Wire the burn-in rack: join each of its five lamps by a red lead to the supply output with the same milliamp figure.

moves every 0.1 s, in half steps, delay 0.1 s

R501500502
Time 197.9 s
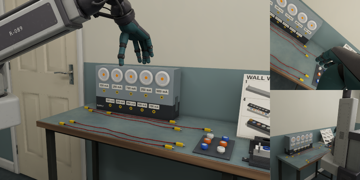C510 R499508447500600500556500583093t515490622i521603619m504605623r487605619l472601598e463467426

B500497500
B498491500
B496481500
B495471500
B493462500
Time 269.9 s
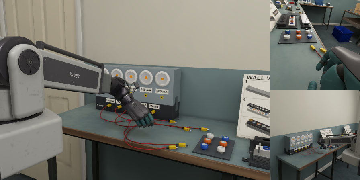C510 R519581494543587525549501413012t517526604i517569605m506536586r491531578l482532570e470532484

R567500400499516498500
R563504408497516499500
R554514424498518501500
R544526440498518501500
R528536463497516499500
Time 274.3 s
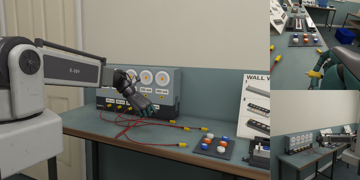C510 R517572508541587527555499417000t516536604i522558604m507532571r492528566l483531557e470526493

R446476615503474501500r500501498
R443478615502472499500
R439480613502468499500
R438484611501466502500
R443486607501468502500
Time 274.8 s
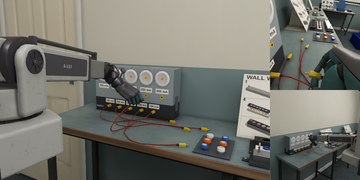C510 R502566538534587536573499432000t516536604i519558604m507532570r492529564l483531556e457521513

R451488602501470502500
R464492593501472502500
R479498582503476501500
R498502567503482501500
R511504551500488500500
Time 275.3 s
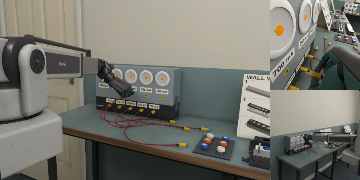C510 R489564564523587543588500453000t516536604i519558604m507532570r492529564l483531556e449519528

R512504528500494500500
Rt501508495i502491494r500500498
R503502501t501504497i502493496
hold
Ri501493496
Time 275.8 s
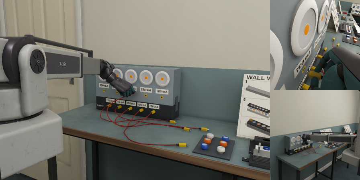C510 R490564571521587544591500458000t516536604i519558604m507532570r492529564l483531556e450519533

Rt502505497
R503498498
hold
R503500498
hold
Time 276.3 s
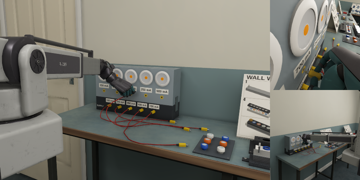C510 R490564571521587544591500458000t517536605i519558604m507532570r492529564l483531556e450519533

hold
hold
R503496501501502502500
R504494502
R506496505
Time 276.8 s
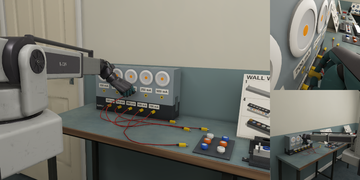C510 R490564571521587544590500457000t517536605i519558604m507532570r492529564l483531556e451519533

R507498507
R507500507
R506500505
R505500504
R503500505
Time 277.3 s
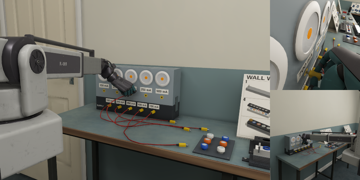C510 R491564572521587544590500457000t517536605i519558604m507532570r492529564l483531556e452519534

Rt501507496i502492496
Rt501508495i502491495
Rt502509495i502489494
Rt502510494i502488493
Rt502513492i502486491r499500499
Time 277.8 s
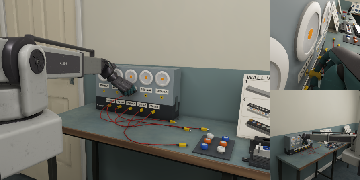C510 R492564573521587544590500457000t517536604i519558604m507532570r492529564l483531556e452519535

R505502507502502499500t503521486i505480485m500500502r499501500l501500502
R507502510503504498500t504526480i506476478m500500501
R509502513503504498500t505526480r500500499l501500501
R509502516502504499500m500500499
R510504518503504498500
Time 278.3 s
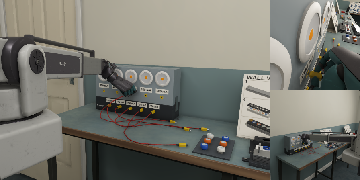C510 R492564574523586545589500454000t515537604i519558604m507532571r492529565l483531557e452519536

R512504521503504498500i506476478
hold
hold
R506500508500500500500
R502500503
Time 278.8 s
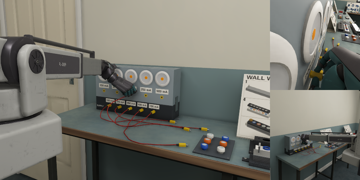C510 R493564575526585546588500452000t515537604i519558604m507532570r492529565l483531557e452521538

R503498501
R502498499
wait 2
R504498502t505523483i505478482
Rt502511494i502490494r500500499
Rt500499500i500501500r500500501l500500501
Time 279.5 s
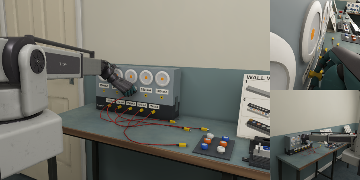C510 R493564574526585546588500452000t516537604i519558604m507532570r492529565l483531557e451520537

Rr499500500l499500500
R503496501r500500499l501500500
R501492497t501499500i499500500r500500499l501500500
R496482488t501497499i500501500l501500500
R495472479
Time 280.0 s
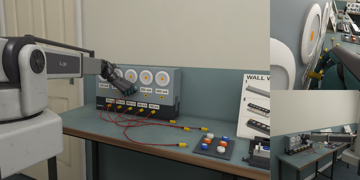C510 R492563574526585546588500452000t516534605i519560605m507532570r492529565l483531557e451520537

R505468465500502500500t500495499i499505500m500500503r500500502l500500502
R523472455500506500500t501493500i499508501m500502508r500500503l500499505
R548490443498512501500t500491501i498510501m500502511r499502509l499501507
R569510435498516501500t500491501i498510500m500502509l500501510
R587528433498520501500t500495501i499507500m500502508r499501506
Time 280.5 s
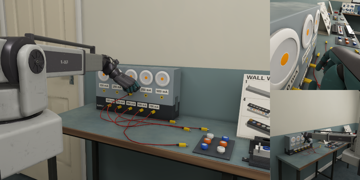C510 R498557563528585544585500447012t516525605i517570605m507534579r492530571l482531562e454514529

R598536430498524501500m500501503r500501504l500501506
R600542431498526501500m499502504r500501503l500501502
R599544432498526501500l500501502
R600544431500526500500l500501502
R602542430498528501500m500500501
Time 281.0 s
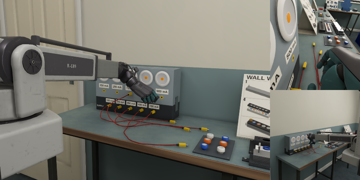C510 R524568545536586537571500430020t516521605i517575605m506536586r492531578l482532569e474522520

R600538431498530501500
R602536432498532501500
R595534437498534501500
R587532443498536501500
R573536454498536501500
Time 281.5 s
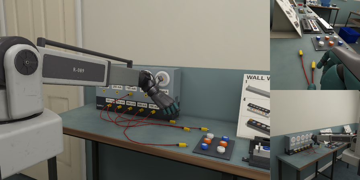C510 R550577527544586525549501413020t516521605i517575605m506536586r491532578l482532570e498530515

R558544465498534501500
R534548479498528501500
R515544490498522501500
R504526499498514501500
hold
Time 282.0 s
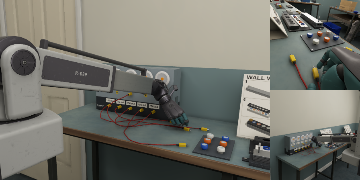C510 R560588520548587513525500403019t516521605i517575605m506536586r491532578l482532570e514540518

R500500500
hold
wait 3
R501500502
hold
hold
